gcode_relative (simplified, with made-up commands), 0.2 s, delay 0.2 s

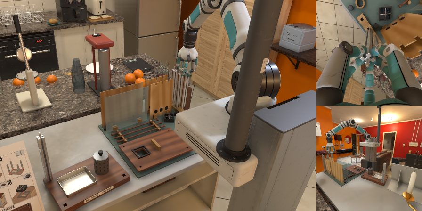R 661 -224 275, 0 0 -100, 100 1 0, 17, tips 0 -20 146, 17 -4 145, 7 13 144, -7 13 145, -17 -4 145. Base. Camera -428 679 935, 70 -47 -53, -53 -84 5

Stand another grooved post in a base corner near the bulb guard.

G91 G1 X-9.7 Y37.7 Z5.5 A0.0 B0.0 C0.3 S2.5
M100 (thumb) 0.0 1.1 -0.6
M100 (index) 0.0 -1.0 -0.8
M100 (middle) 1.2 0.7 0.9
M100 (ring) -1.1 0.5 0.5
M100 (little) 1.0 -0.9 -0.7
